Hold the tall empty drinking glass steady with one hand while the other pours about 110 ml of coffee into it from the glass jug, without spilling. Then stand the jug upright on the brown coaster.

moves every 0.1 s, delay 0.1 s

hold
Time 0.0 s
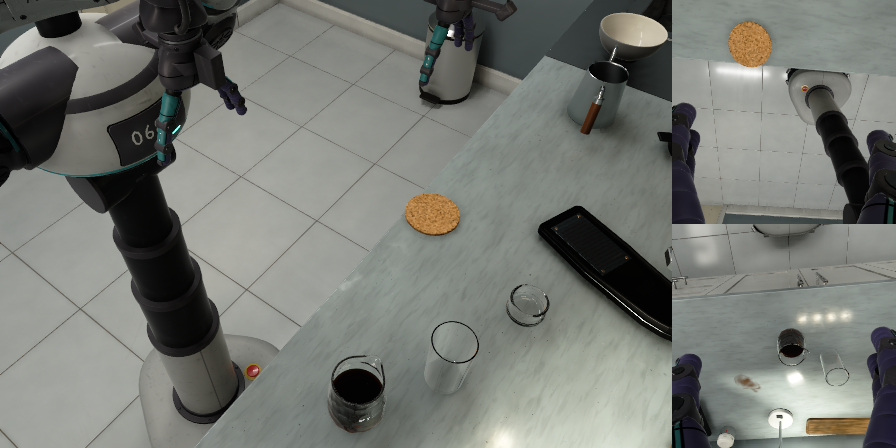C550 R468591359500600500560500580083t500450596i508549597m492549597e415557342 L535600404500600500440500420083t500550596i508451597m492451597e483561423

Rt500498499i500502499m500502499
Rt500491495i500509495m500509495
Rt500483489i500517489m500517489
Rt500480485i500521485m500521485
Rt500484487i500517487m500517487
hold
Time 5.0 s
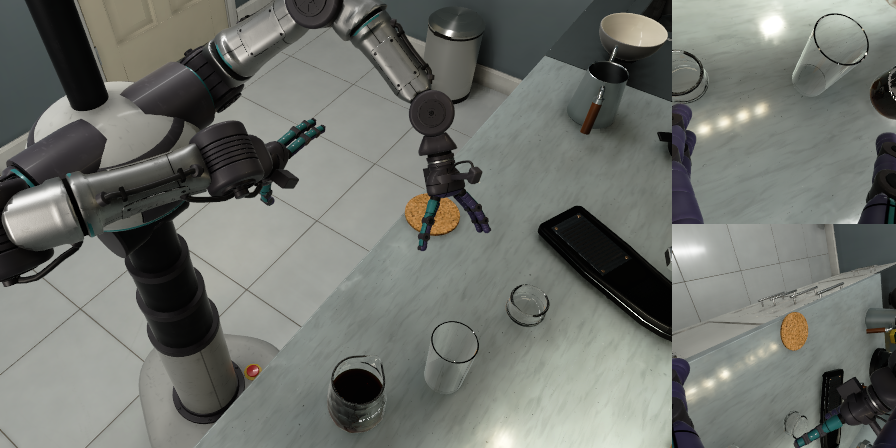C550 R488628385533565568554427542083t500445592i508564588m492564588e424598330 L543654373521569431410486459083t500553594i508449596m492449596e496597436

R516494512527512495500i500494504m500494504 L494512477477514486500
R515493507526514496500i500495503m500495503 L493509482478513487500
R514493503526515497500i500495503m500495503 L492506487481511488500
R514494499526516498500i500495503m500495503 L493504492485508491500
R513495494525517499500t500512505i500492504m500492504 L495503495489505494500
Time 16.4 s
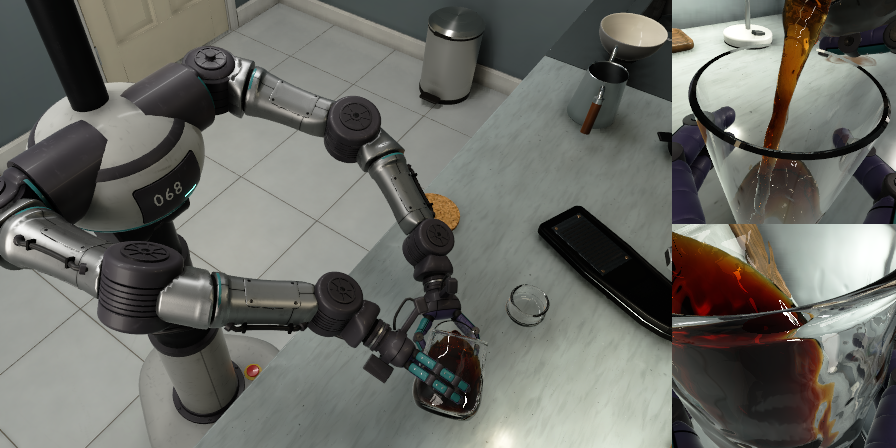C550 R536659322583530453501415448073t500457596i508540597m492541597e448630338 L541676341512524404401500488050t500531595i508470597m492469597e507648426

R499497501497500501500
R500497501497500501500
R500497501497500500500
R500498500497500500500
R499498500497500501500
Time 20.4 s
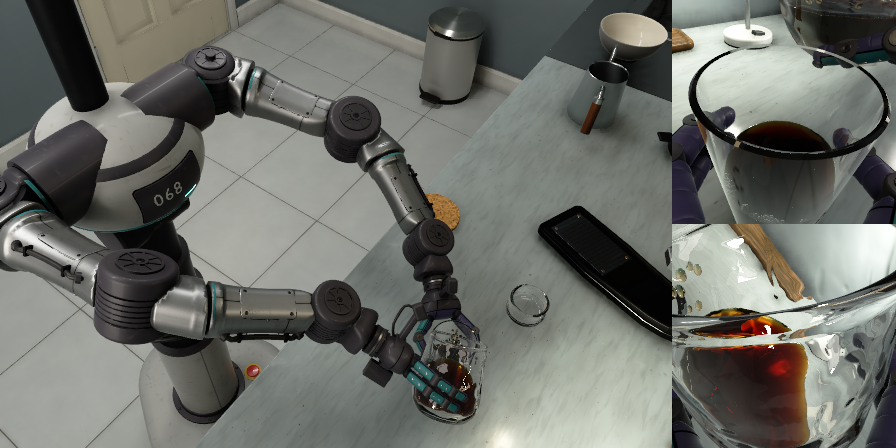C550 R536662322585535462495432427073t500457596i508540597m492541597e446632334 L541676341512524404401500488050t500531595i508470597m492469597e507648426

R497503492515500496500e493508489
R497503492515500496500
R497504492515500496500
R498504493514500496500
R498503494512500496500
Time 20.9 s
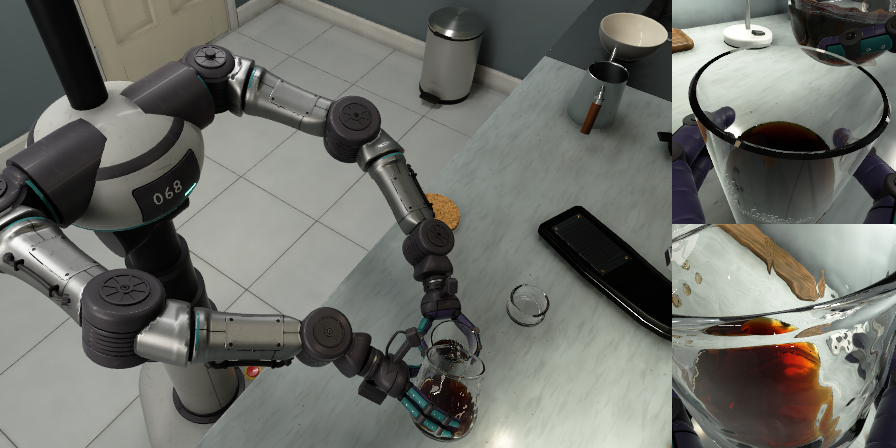C550 R535664318588537471490453412073t500457596i508540597m492541597e443635330 L541677341512524404401500488050t500531595i508470597m492469597e507648426

R498502496508500498500
R499501498505500499500
hold
R499500500
hold
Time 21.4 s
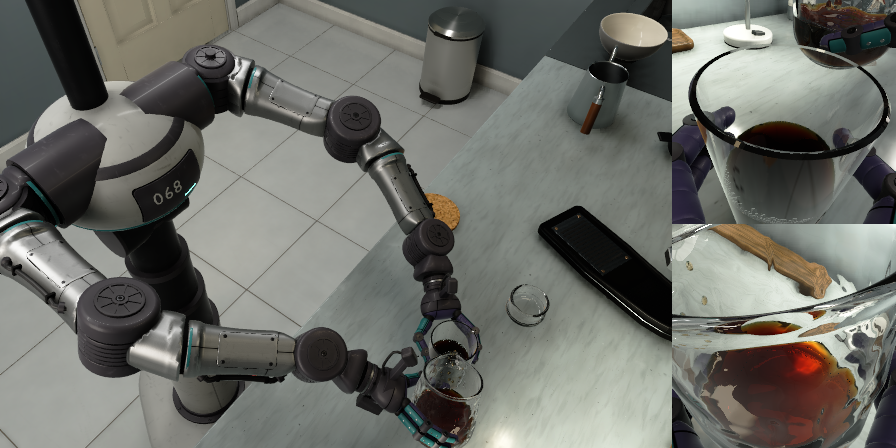C550 R534665316590537476489467406073t500457596i508540597m492541597e442636329 L541676341512524404401500488050t500531595i508470597m492469597e507648426

hold
hold
hold
Lt500472494i500525494m500525495
Lt500490500i500509500m500509500
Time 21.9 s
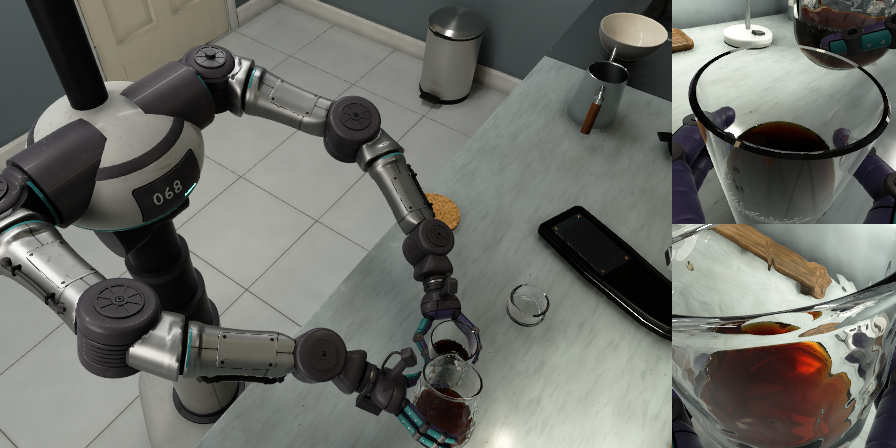C550 R534665316590537476489466407073t500457596i508540597m492541597e442636329 L541677341512524404401500488050t500531595i508470597m492469597e507648426

Lt500501500i500500501m500499500
Li500499500
hold
Lt500499500i500499500m500499500
Lt500502500i500498500m500498500
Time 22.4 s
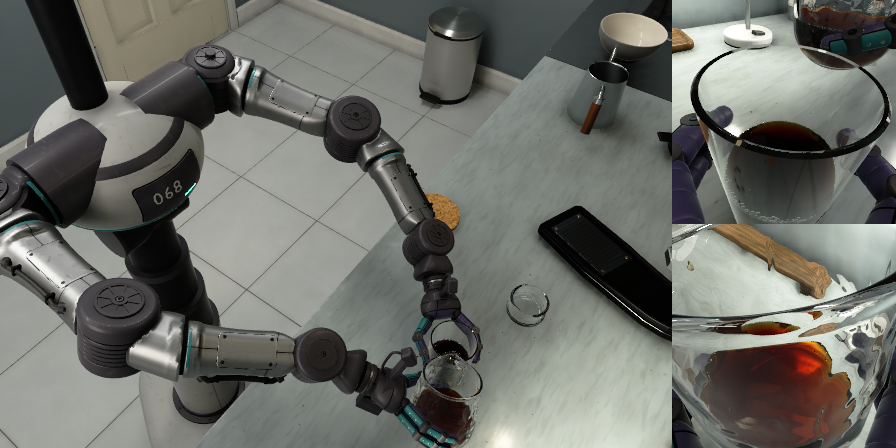C550 R534665316590537476489466407073t500457596i508540597m492541597e442636329 L541676341512524404401500488055t500534595i508468597m492467597e507648426

Lt500506500i500494500m500493500
Lt500511500i500491500m500491500
Lt500511500i500489500m500489500
Lt500510501i500489500m500489500
Li500492500
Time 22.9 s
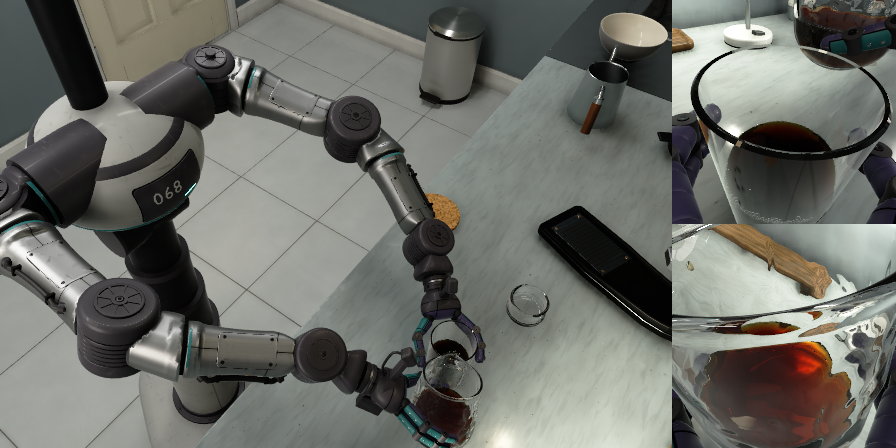C550 R534665316590537476489466407073t500457596i508540597m492541597e442636329 L541676341512524404401500488077t500545595i508457597m492456597e507648426

Lt500504501
hold
hold
hold
hold
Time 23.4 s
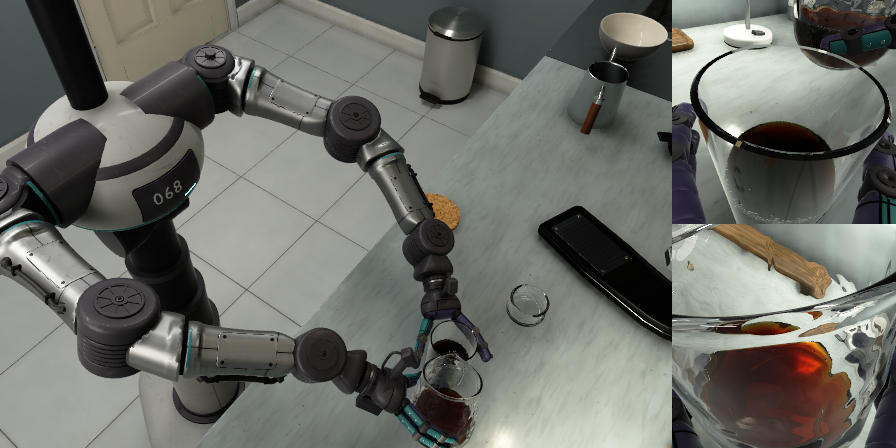C550 R534665316590537476489466407073t500457596i508540597m492541597e442636329 L541676341512524404401500488083t500550596i508451597m492450597e507648426

R500498501501500499500
R500496500502500499500
R499493500504500499500
R499491500507500498500 L499499500
R499489500509500497500 L499498502
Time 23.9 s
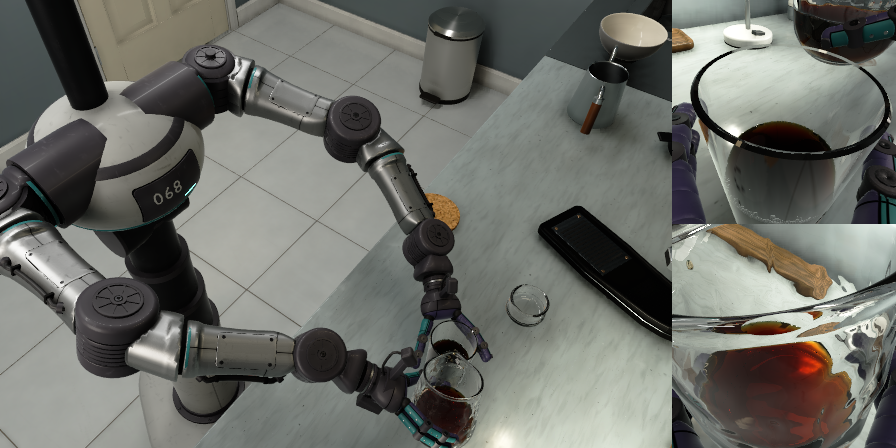C550 R534664316590537477488470405073t500457596i508540597m492541597e441636328 L541677341512524404401500488083t500550596i508451597m492450597e507648426

R499486500511500497500 L499497505
R499484503512500497500 L498494510
R499484508512500497500 L498490515
R499485514510500497500 L497486520
R498488520508499498500 L497483525
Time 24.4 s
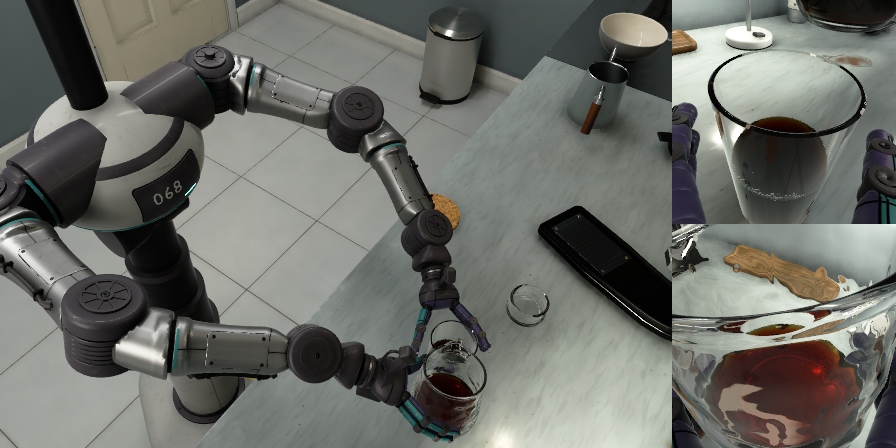C550 R534656319592535485487492401073t500457596i508540597m492541597e439631326 L541673346512524404401500488083t500550596i508451597m492450597e510645435

R498490529506498498500 L496479529
R497492535504498499500 L496476531
R497494541501498500500 L499478533
R497496545500497500500 L502482535
R497498546500497500500 L505488537
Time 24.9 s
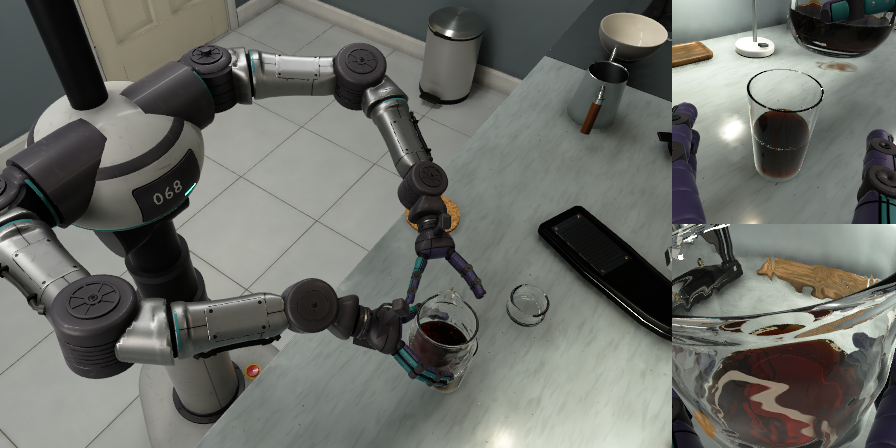C550 R533652334593535490490500401073t500457596i508540597m492541597e439631326 L539663360512524404401500488083t500550596i508451597m492450597e510637449

R497499546500497500500t500541494i500465495m500464495e510506511 L508493539
R497500547500497500500 L511497540
R496501546500497500500 L512499540
R497503544500497500500 L513500540
R497505541500497500500 L512500540
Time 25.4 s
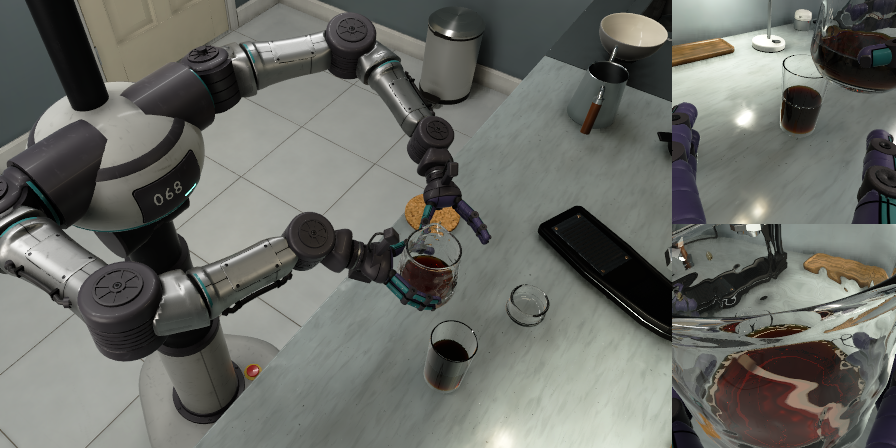C550 R532652362594535496496500400073t500458596i508541597m492542596e446633334 L545660384512524404401500488083t500550596i508451597m492450597e505634467

R497509535500497500500 L511499535
R498513529 L509499529
R498517521500499500500 L506500520
R498520513 L504500512
R499524507 L502500506
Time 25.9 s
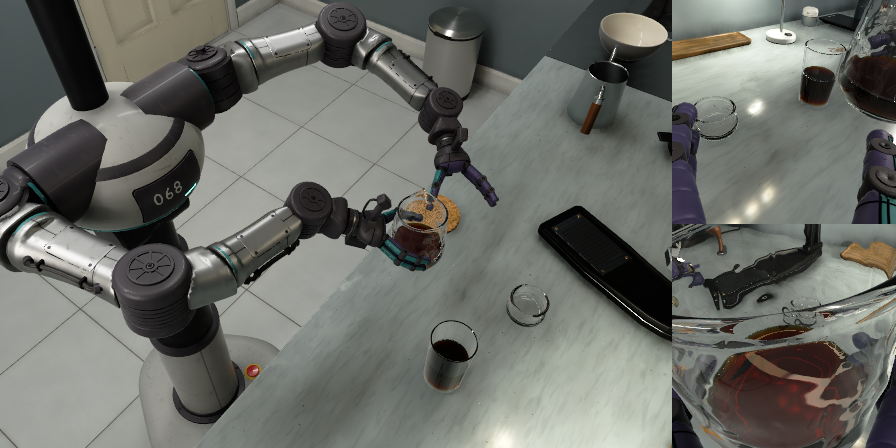C550 R531658378594534499499500400073t500458596i508541597m492542596e450637341 L550660399512524404401500488083t500550596i508451597m492450597e502634472

R500527503
R499528501
R499528499
R499526499
R499524500e497520504
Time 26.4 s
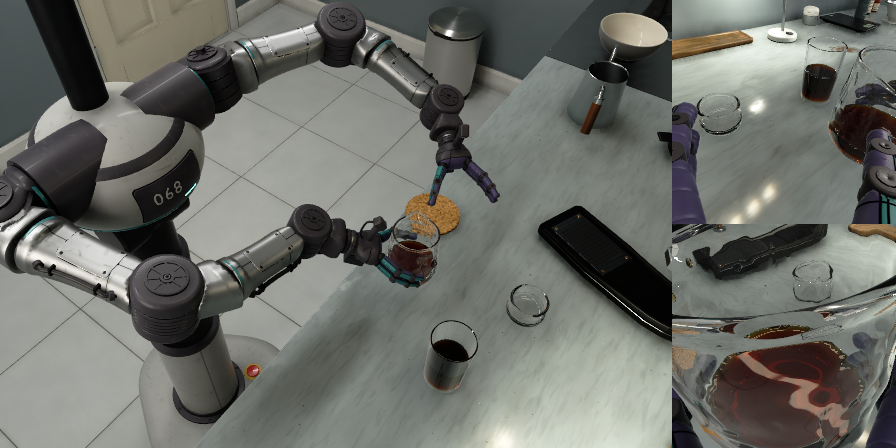C550 R531675379594534500500500400073t500458596i508541597m492542596e450648344 L551660400512524404401500488083t500550596i508451597m492450597e502634472

R500521500e497518505
R500517500
R499512500
R499508500
R500504500
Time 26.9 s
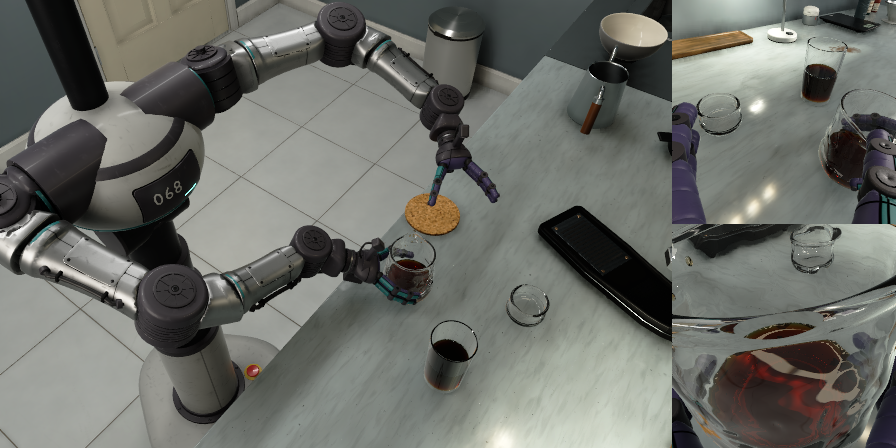C550 R531684379594534499500500400073t500458596i508541597m492542596e449654346 L551660400512524404401500488083t500550596i508451597m492450597e502634472

hold
R499500500
hold
hold
Rt500521501i500481501m500481501 Lt500503498i500496498m500497498
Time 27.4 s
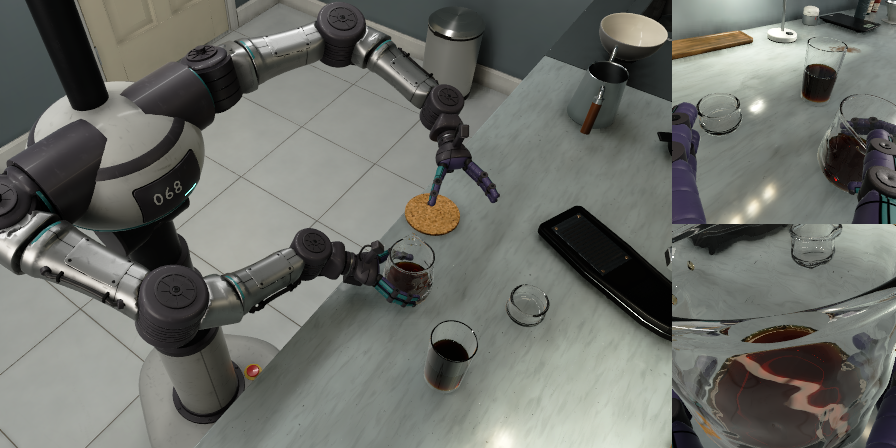C550 R531685379594534500500500400073t500458596i508541597m492542596e449655347 L551660400512524404401500488083t500550596i508451597m492450597e502634472

Rt500501500i500500501m500500501 Lt500505497i500495497m500495497
Rt500499500i500501500m500501500 Li500495497
hold
R500500500t500500501i500499500m500499500 Lt500501499
Rt500500501i500501500m500501500
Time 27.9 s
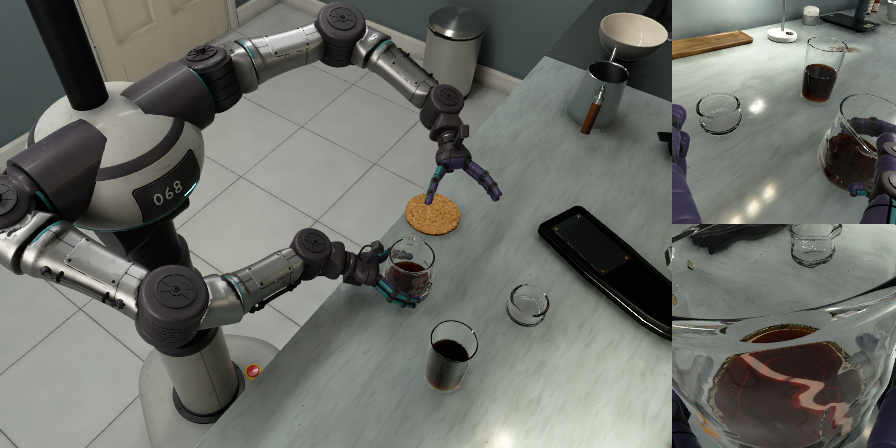C550 R531685379594534500500500400078t500455595i508543596m492544596e449655347 L551660400512524404401500488083t500555594i508446594m492446594e502634472

Rt500496500i500504500m500504500
Rt500493499i500509499m500508499
Rt500489496i500510498m500509497
Rt500490495i500510496m500510495
Rm500506497
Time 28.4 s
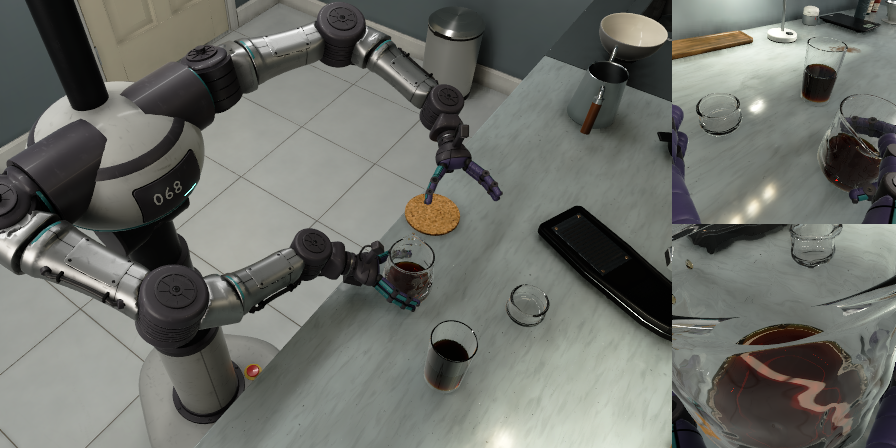C550 R531685379594534500500500400083t500446594i508553595m492552595e449655347 L551660400512524404401500488083t500555593i508446594m492446594e502634472

Rt500497498
hold
hold
hold
Rt500501500
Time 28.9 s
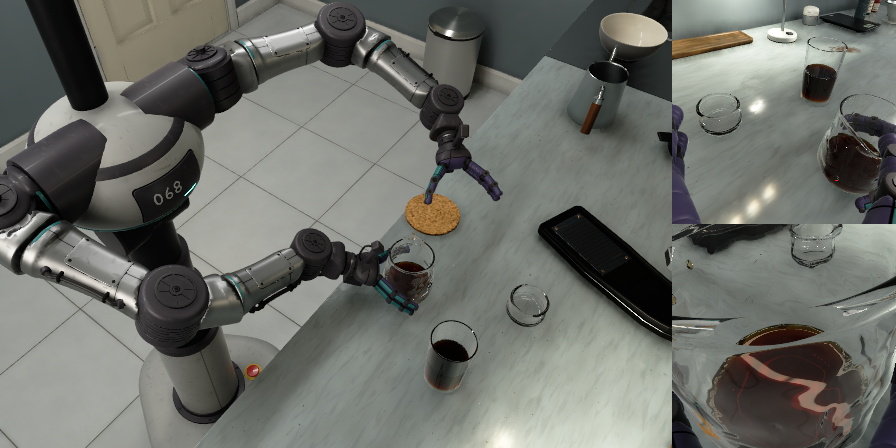C550 R531685379594534500500500400083t500441591i508557592m492557592e449655347 L551660400512524404401500488083t500555593i508446594m492446594e502634472

R499499500
R497498500
R493496500 L499498499500499500500
R489494500 L498496496500497500500
R485489500 L495492492501493501500
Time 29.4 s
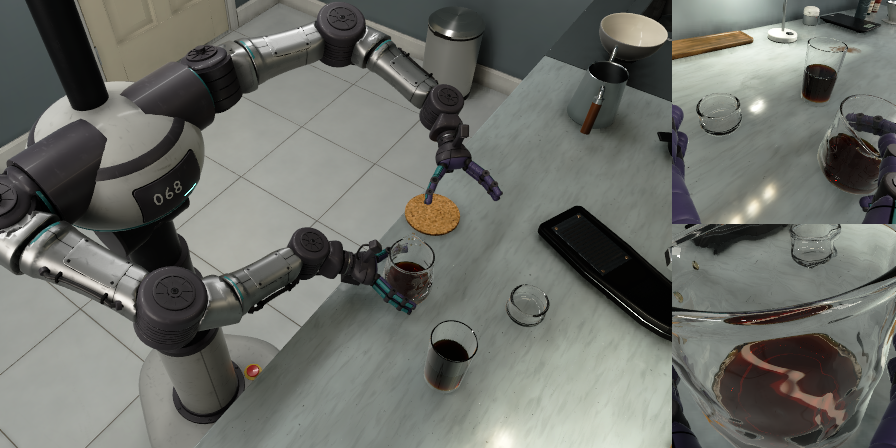C550 R529684379594535499500500400083t500442591i508557592m492557592e448654344 L551659400513524404401500487083t500555593i508446594m492446594e502634473

R482484499 L492488488501487501500
R481481499 L490485486501484501500
R482481500 L489484486501483501500
R484483500 L489483486500484501500
R485482499 L488481485500483501500
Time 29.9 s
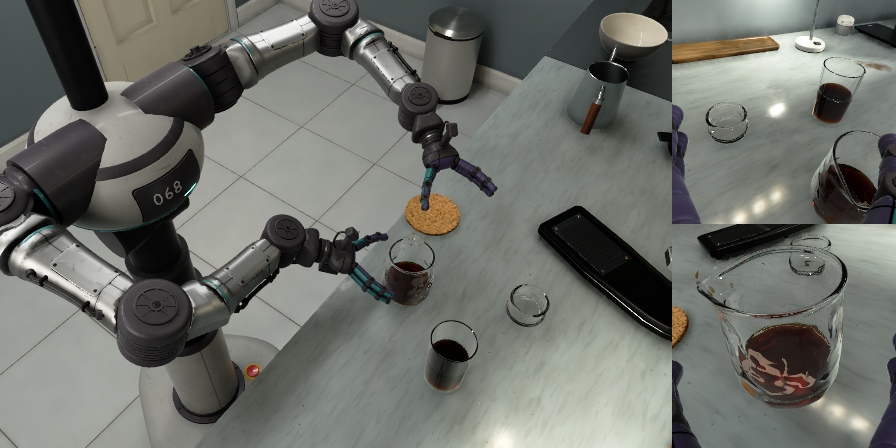C550 R520676379594534500500500400083t500442591i508557592m492557592e446650337 L547653394534526410406499465083t500555593i508446594m492446594e500630476

R482476497 L485477483500478501500e498448478
R479471493 L482476483501472501500e494439466
R479474485 L480480484502469501500
R481480476 L478489485502469502500
R484487466 L476499486501470502500
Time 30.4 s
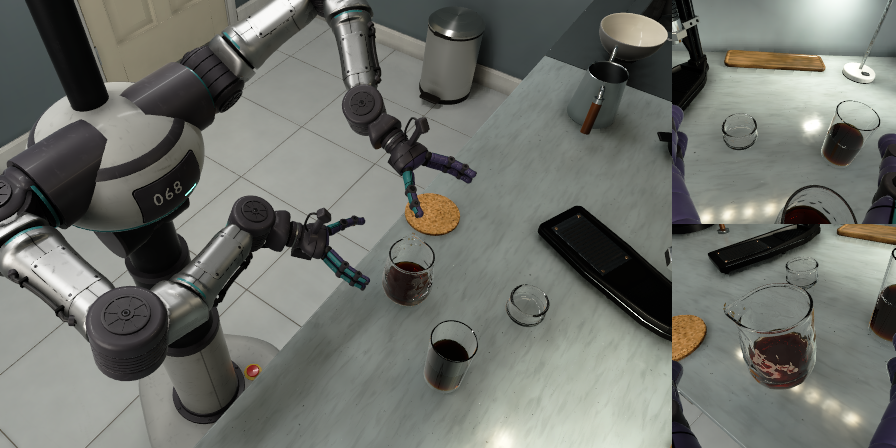C550 R509663375594534500500500400083t500442591i508557592m492557592e439641326 L537642385572529437435497424083t500555593i508446594m492446594e496599455

R486493457 L474509486501470501500
R487497451e461496470 L471518486502470501500
R488499448e459498474 L469524487502471502500
R489500449 L468525488501471502500
R490500452 L469524490501473501500
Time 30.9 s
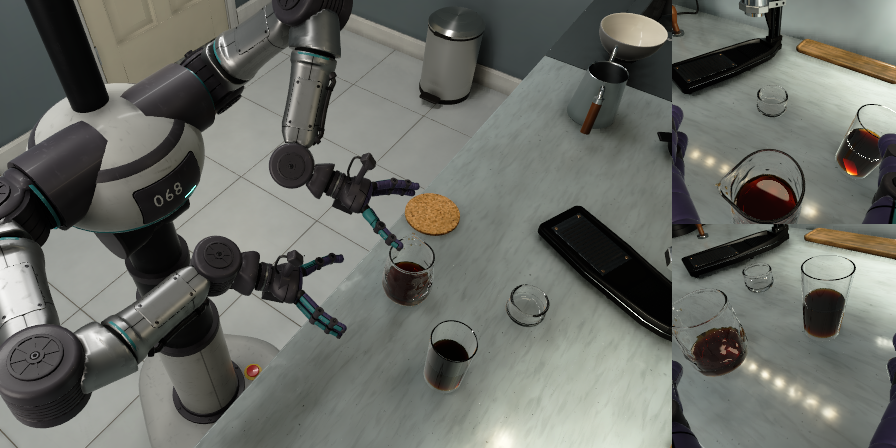C550 R502660350594534500500500400083t500442591i508557592m492557592e419638312 L522650378593532485485498401083t500555593i508446594m492446594e491598420

R491499459 L472521491501477501500
R493499468 L477517493501482501500e487515464
R496500479 L484511496501488501500e487508475
R497501488 L490506498500493501500e490504486
R499500495 L496503499500496501500
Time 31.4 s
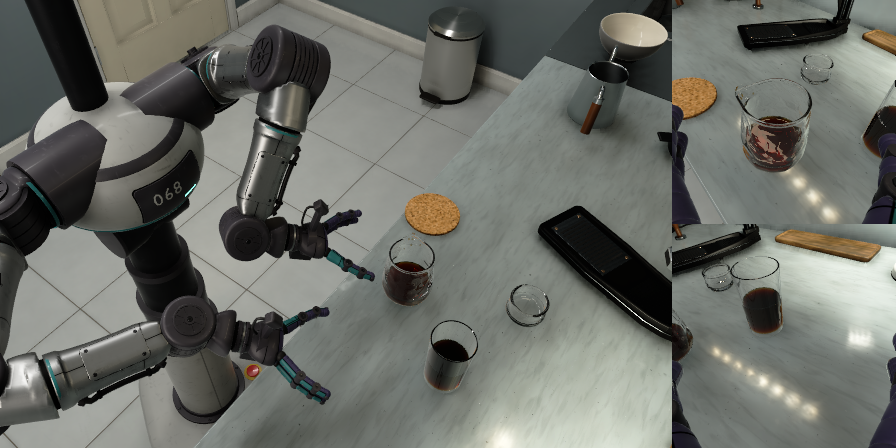C550 R498660332594534500500500400083t500442591i508557592m492557592e408635308 L510659375593534518519500402083t500555593i508446594m492446594e484605403

R500499499
hold
hold
L501503501
L504506501
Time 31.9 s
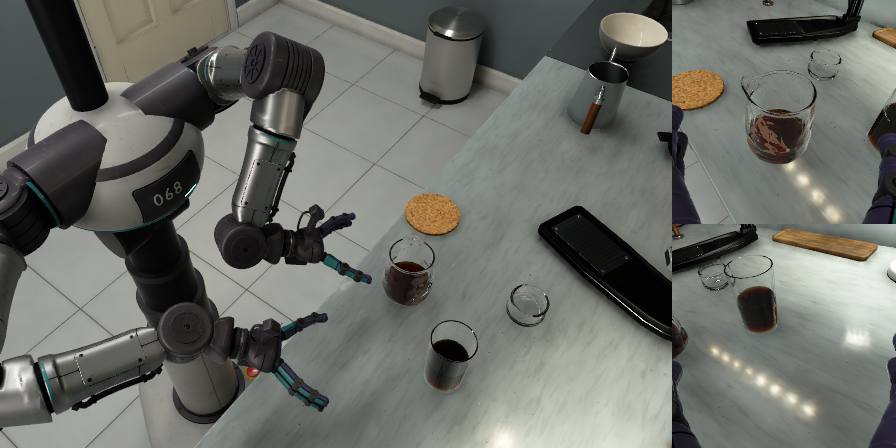C550 R498660331594534500500500400083t500442591i508557592m492557592e408635308 L509660375592534520521500402083t500555593i508446594m492446594e484605402

L508512502
L512517503
L516523504
L518527504
L519527504
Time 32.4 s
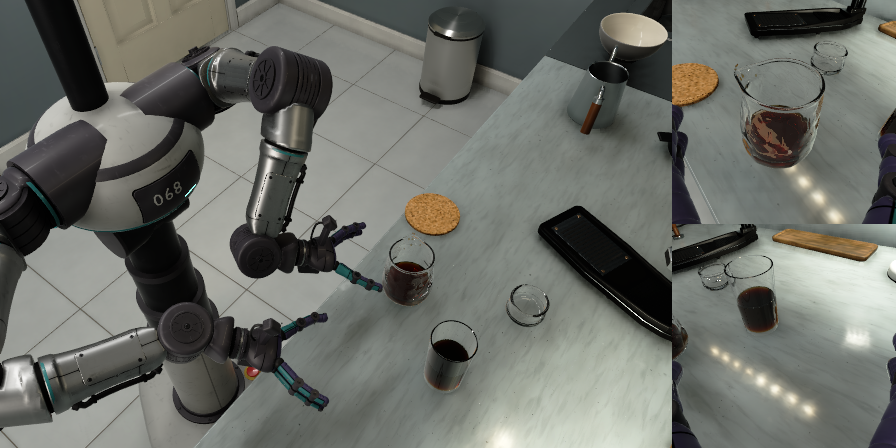C550 R498660331594534500500500400083t500442591i508557592m492557592e408635308 L516669376592534520521500402083t500555593i508446594m492446594e488612401

L519526504
L518522504
L516518504
L515513503
L514510503
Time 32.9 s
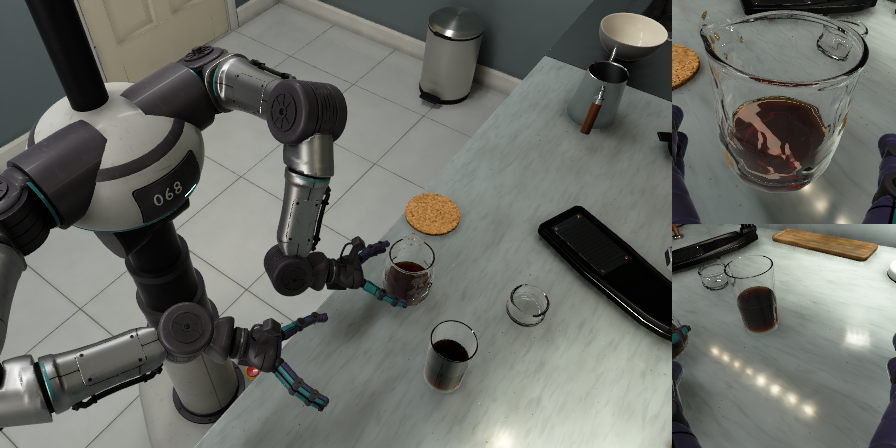C550 R498660331594534500500500400083t500442591i508557592m492557592e408635308 L525681378592534520521500402083t500555593i508446594m492446594e492621400

L512507503
L510505503
L507504502
L504502501
hold
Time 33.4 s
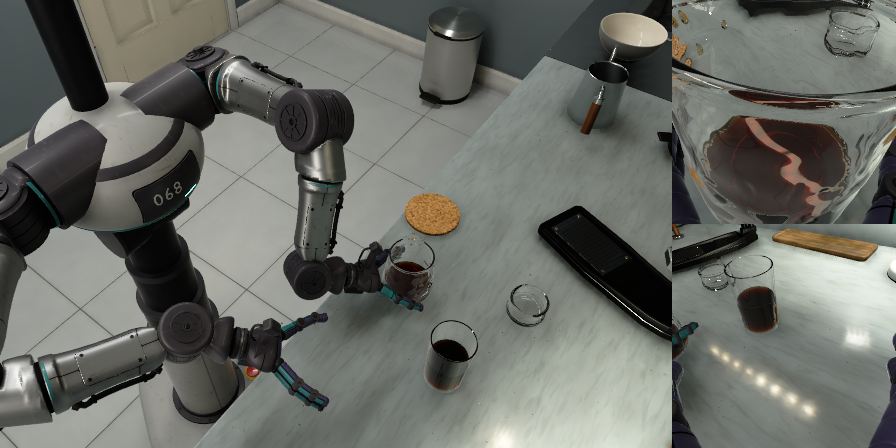C550 R498660331594534500500500400083t500442591i508557592m492557592e408635308 L531685379592534520521500402083t500555593i508446594m492446594e494624401

L500500500
hold
hold
Lt500496502i500502501m500503501
Lt500492503i500505503m500506503
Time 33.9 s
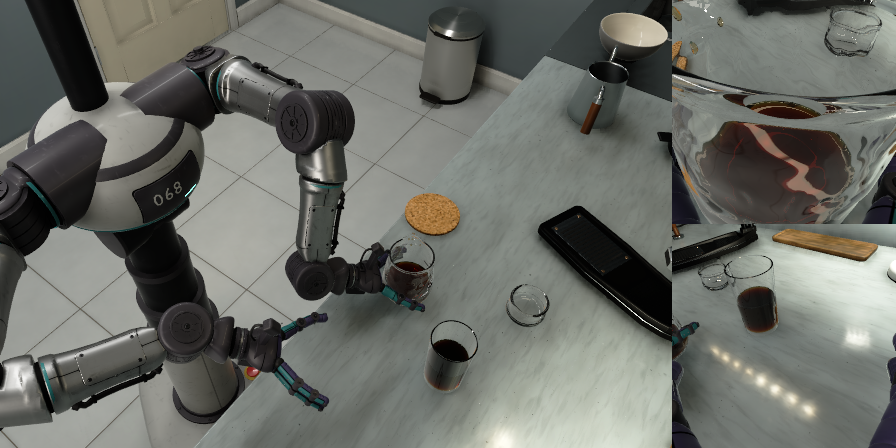C550 R498660331594534500500500400083t500442591i508557592m492557592e408635308 L531685379592534520521500402083t500555593i508446594m492446594e494624401

hold
Lt500496501i500505502m500504502
Li500501500m500504501
Li500499499m500506500
Lt500498500i500498499
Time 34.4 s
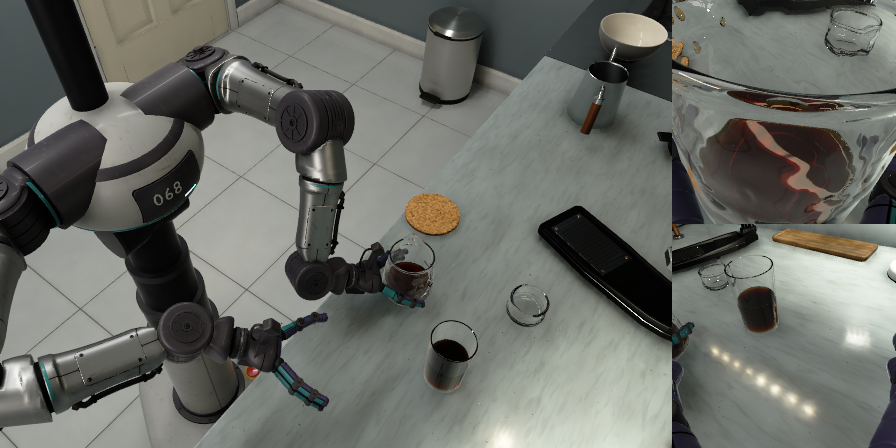C550 R498660331594534500500500400083t500442591i508557592m492557592e408635308 L531685379592534520521500402083t500548596i508450596m492451597e494624401

Lt500495500m500499500
Lt500495500
Lt500496500i500499500
Lm500501500
Lt500492502i500507502m500509502
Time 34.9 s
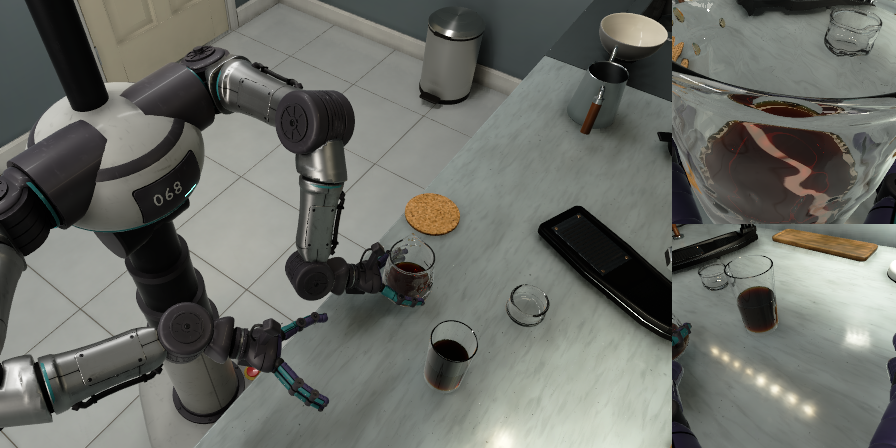C550 R498660331594534500500500400083t500442591i508557592m492557592e408635308 L531685379592534520521500402082t500543596i508448595m492452597e494624401

Lt500476502i500519505m500521503
Lt500462497i500531505m500532502
Lt500461494m500534500
L500498501t500460492i500526503m500535499
L500496501i500524503
